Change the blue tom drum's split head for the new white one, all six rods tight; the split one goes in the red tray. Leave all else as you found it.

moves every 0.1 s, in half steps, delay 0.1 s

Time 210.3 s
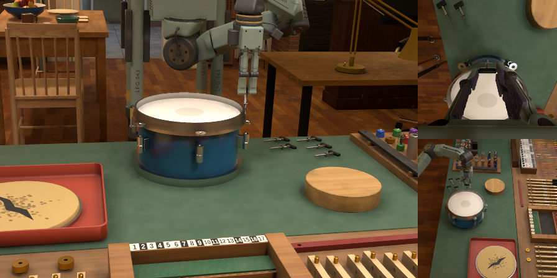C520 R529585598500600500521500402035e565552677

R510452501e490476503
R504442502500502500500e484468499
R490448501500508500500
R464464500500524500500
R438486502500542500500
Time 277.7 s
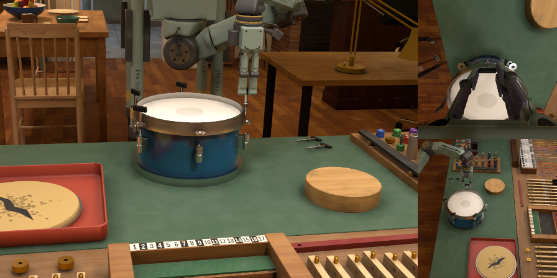C520 R530584598500600500520500402035e562544680

R506440500500502500500e484474497
R498446494500504500500
R481464479500512500500
R463484460500524500500
R444498440500536498500e465502428
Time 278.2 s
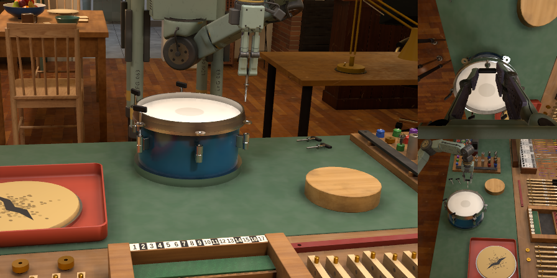C520 R527572594499600500511500401035e557541674

R431502426500544498500e454504417
R425502421498548500500e446506409
R424502419498548500500e440510412
R429502423498546500500e436512418
R435502432498542500500e439510432
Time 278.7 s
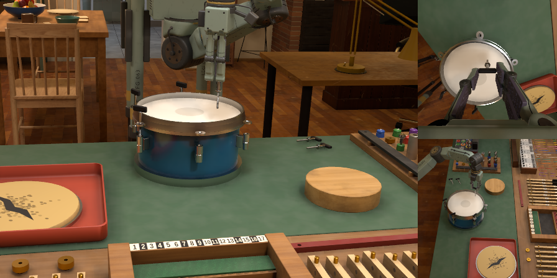C520 R508573574500600501470501405035e543543651

R450500447498532500500
R470500466498520500500
R485502483498510500500
hold
hold
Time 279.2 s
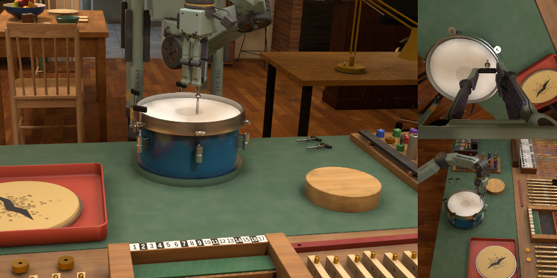C520 R500573566500600500454500411035e534544643

hold
hold
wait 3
R507500478
R511502455
R509510449
